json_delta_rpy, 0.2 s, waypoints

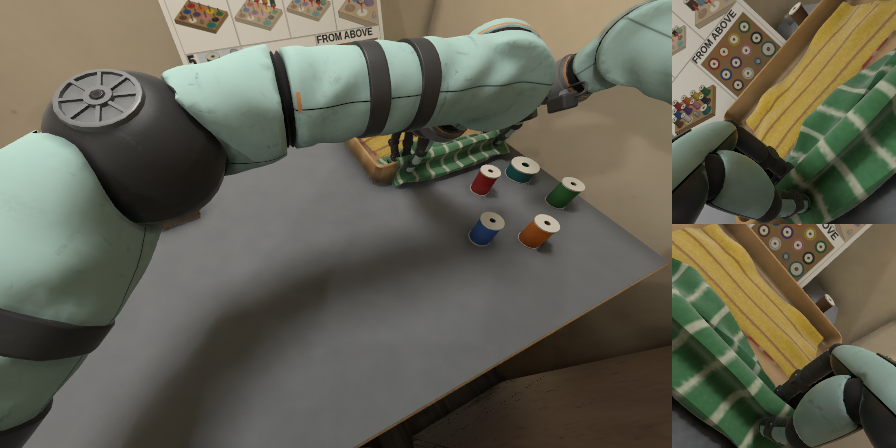R 722 -294 30, 0 0 -100, 92 40 0, 6, tips 12 29 105, 18 47 107, 3 48 107. L 646 -119 30, 0 0 -100, -92 -40 0, 5, tips 13 -29 106, 18 -47 107, 3 -47 106. Base. Head 0 28. Camera 305 -2 314, 60 0 -80, 0 -100 0

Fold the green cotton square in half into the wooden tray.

{"right": {"position": {"x": -0.6, "y": -0.5, "z": -1.2}, "rotation": {"roll": -0.1, "pitch": 0.1, "yaw": 0.0}, "grip": 0.00, "thumb": {"thumb_x": 0.0, "thumb_y": 6.0, "thumb_z": -1.6}, "index": {"index_x": -0.6, "index_y": -5.7, "index_z": -1.8}, "middle": {"middle_x": 0.3, "middle_y": -4.9, "middle_z": -2.3}}, "left": {"position": {"x": -0.3, "y": -0.3, "z": -1.0}, "rotation": {"roll": 0.0, "pitch": 0.1, "yaw": 0.0}, "grip": 0.00, "thumb": {"thumb_x": 0.0, "thumb_y": -6.0, "thumb_z": -2.1}, "index": {"index_x": -0.2, "index_y": 5.9, "index_z": -2.0}, "middle": {"middle_x": 0.0, "middle_y": 5.8, "middle_z": -0.8}}, "base": {"forward": 0.0, "left": -0.1, "turn_left": 0.0}}
